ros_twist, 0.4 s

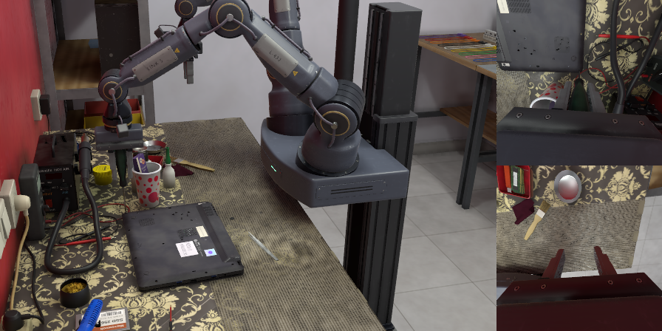R 341 -379 233, 0 0 -100, 0 -100 0, 50. L 577 90 131, 0 0 -100, 100 1 0, 26. Base. Camera 588 1452 747, -22 -89 -41, -97 23 1

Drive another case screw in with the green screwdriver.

right_twist: {linear: {x: 0.000, y: 0.000, z: 0.000}, angular: {x: 0.00, y: 0.00, z: 0.00}}
right_gripper: {position: 0.051}
left_twist: {linear: {x: -0.002, y: 0.000, z: -0.005}, angular: {x: 0.00, y: 0.00, z: 0.00}}
left_gripper: {position: 0.000}
cmd_vel: {linear: {x: 0.000, y: 0.000}, angular: {z: 0.000}}
